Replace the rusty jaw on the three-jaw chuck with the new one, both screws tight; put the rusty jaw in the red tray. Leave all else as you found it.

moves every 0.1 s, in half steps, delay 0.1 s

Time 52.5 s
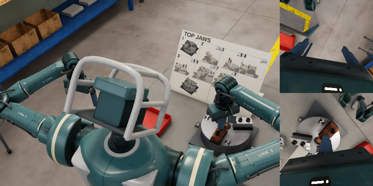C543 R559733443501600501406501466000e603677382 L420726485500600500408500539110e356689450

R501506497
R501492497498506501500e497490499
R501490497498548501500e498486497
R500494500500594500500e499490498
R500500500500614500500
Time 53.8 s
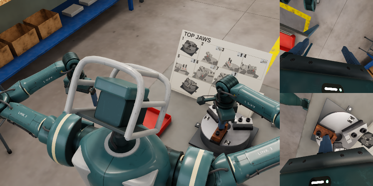C543 R560732442500600500513500599000e602671381 L420726486500600500408500539110e356689450

R500502500500618500500e497490499
R500502500501616502500
R500500500501618502500e496488498
R500500500500616500500
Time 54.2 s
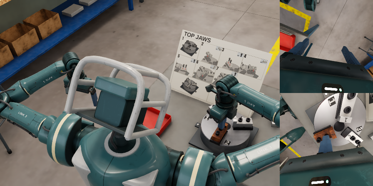C543 R560732442500600500586500551000e601669380 L420726486500600500408500539110e356689450

R500502500500618500500
R501502502500616500500e496486498
R501500502501616502500
R500500500500618500500
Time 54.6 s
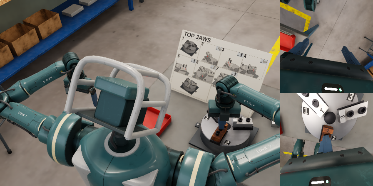C543 R560732443500600500594500465000e600667380 L420726486500600500408500539110e356689450

R499502498500618500500e494484501
R500500500501618502500
R500500500501618502500
R500502500498618501500e492482502
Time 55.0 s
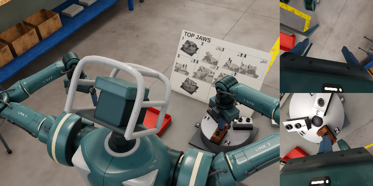C543 R560732442500600501531501405000e599664380 L420726486500600500408500539110e356689450

R500502500498606501500
R500514500500552500500
R500524500500488500500e508520505
R500522500500434500500e512532504
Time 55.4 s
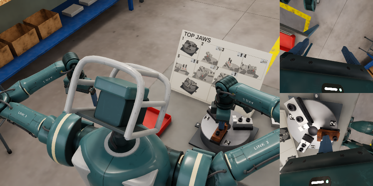C543 R560733442501600501476501403000e599663380 L420726486500600500408500539110e356689450

R500522500497400499500
R500522500497386499500
R499522498498384501500
R499524498498382501500e505518501
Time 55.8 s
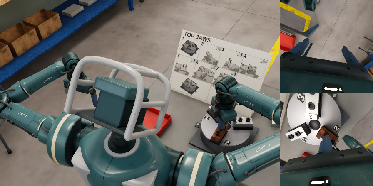C543 R560733443501600501547500412000e601668381 L420726485500600500408500539110e356689450

R499524498500380500500e504514502
R499524498499384498500e505516504
R499524498497382499500e505516504
R498524497497382499500
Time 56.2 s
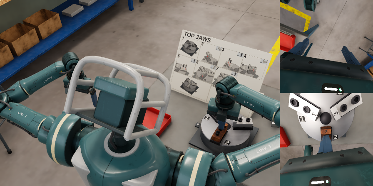C543 R560733443501600501598499480000e601669381 L420726485500600500408500539110e356689450

R498524497498382501500
R498524497498384501500
R498524497497382499500e504514502
R500524496496382500500e504512502
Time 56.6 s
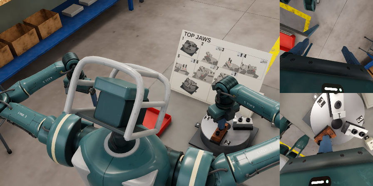C543 R560733443501600502578499562000e602672381 L420726485500600500408500539110e356689450

R500524496496382500500e504514502
R500524496497382502500e504516502
R500524496497382499500e504516502
R500524496497382499500e503516505
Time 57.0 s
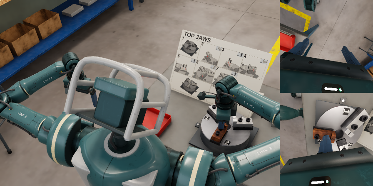C543 R559733443500600501501499600000e602673381 L420726485500600500408500539110e356689450

R501524495496384500500e504516502
R501524495496384500500e504516502
R501524495497384499500e504516502
R502524496497382499500e504514502
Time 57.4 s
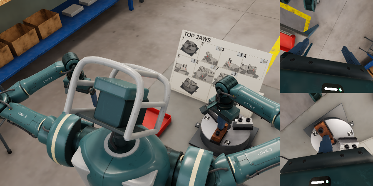C543 R559733443500600501424500565000e603675381 L420726486500600500408500539110e356689450

R502524496497382499500e502514503
R502524496497384499500e503514501
R502524496497390499500
R501524497497432499500
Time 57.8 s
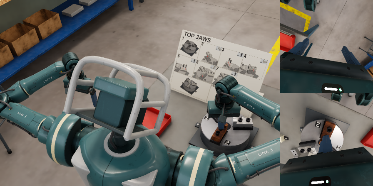C543 R559733443500600501401500484000e603676381 L420726485500600500408500539110e356689450

hold
R501524497498494501500
hold
hold
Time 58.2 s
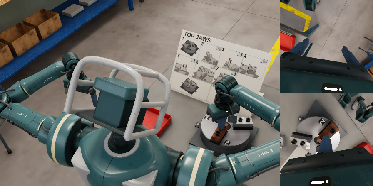C543 R559733443501600501407501464000e603677381 L420726485500600500408500539110e356689450

R501506497
R501492497498508501500
R501490497498548501500
R500492500500592500500e497488499
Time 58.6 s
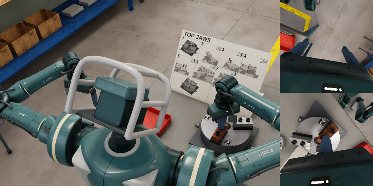C543 R560732442500600500404500472000e603676381 L420726486500600500408500539110e356689450

R501498502500614500500e497486499
R500500500500618500500
R500502500500616500500
R500502500501616502500e498490497
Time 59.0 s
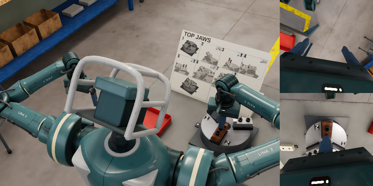C543 R560731442500600500415501553000e602674381 L420726486500600500408500539110e356689450

R500502500501618502500
R500500500500618500500
R500502500498618501500e497490499
R500502500501616502500
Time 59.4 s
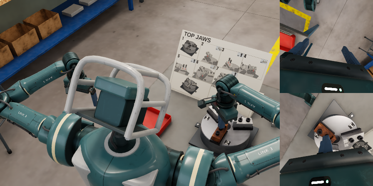C543 R560732442500600499489501599000e602672381 L420726486500600500408500539110e356689450

R500500500500618500500
R500500500500616500500e498488497
R500500500500618500500
R500500500500616500500e496486498
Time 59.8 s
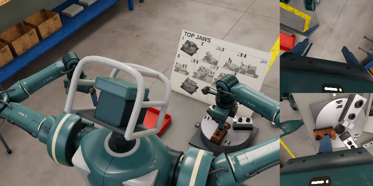C543 R560732442500600500571500570000e601670380 L420726486500600500408500539110e356689450

R500502500501618502500
R500502500501618502500
R500502500500616500500e496486500
R501500502500618500500
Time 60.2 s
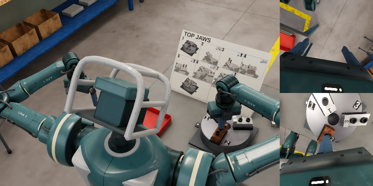C543 R560732442499600500599501488000e601667380 L420726486500600500408500539110e356689450

R500500500500618500500
R500500500500618500500e495484499
R500502500500616500500
R498500501501616502500e493484500
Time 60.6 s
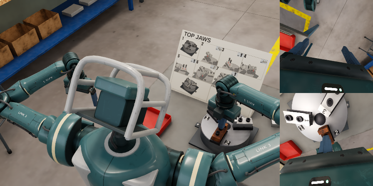C543 R560732442500600500552500415000e599664380 L420726486500600500408500539110e356689450

R500500500501616502500
R500502500500606500500
R500514500498552501500
R500524500500488500500e500504507
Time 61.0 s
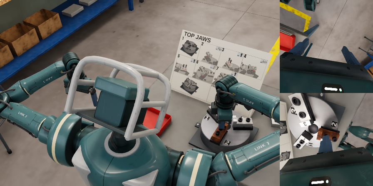C543 R560733442501600500476500403000e598662380 L420726486500600500408500539110e356689450

R502522499500436500500e504510502
R502522499497400499500e507518503
R500522500497384499500e508522505
R500522500497382499500e509522504
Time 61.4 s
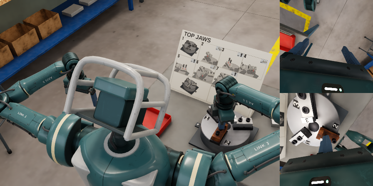C543 R560733442501600501529501404000e599664380 L420726485500600500408500539110e356689450

R500522500498384501500e508520502
R499522498498382501500e507518503
R499522498500384500500e505516501
R499522498500382500500
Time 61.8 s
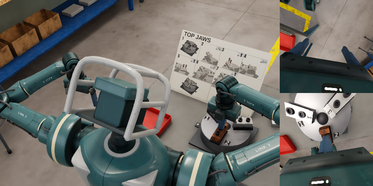C543 R560733443500600501592500461000e600667380 L420726485500600500408500539110e356689450

R499522498497382499500
R499522498497384499500
R498522497498382501500e505518501
R498522497498382501500e504516502
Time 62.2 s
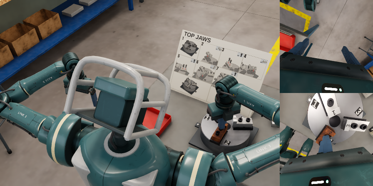C543 R560733443501600501589499546000e601669381 L420726485500600500408500539110e356689450

R498522497498382501500e504516502
R498522497498382501500e504516502
R500522496497384499500e503516505
R500522496496384500500e505516504
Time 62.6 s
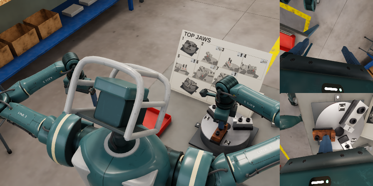C543 R560733443500600501521499598000e602671381 L420726485500600500408500539110e356689450

R500522496496382500500e505518504
R500522496497384499500e504516502
R500522496497382499500e504514502
R501522495497384499500e502514503
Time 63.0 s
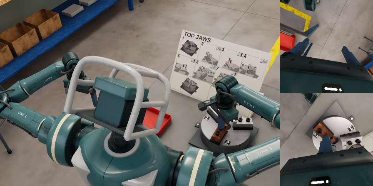C543 R559733443500600501438499579000e602673381 L420726485500600500408500539110e356689450

R501522495497384499500e504518502
R501522495497382499500e504516500
R502522496497382499500e502512503
R502522496497390499500e502514503
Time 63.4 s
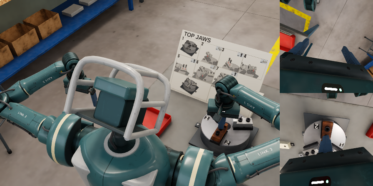C543 R559733443500600501400500503000e603675381 L420726486500600500408500539110e356689450

R502522496497432499500
R502522496497474499500
hold
hold
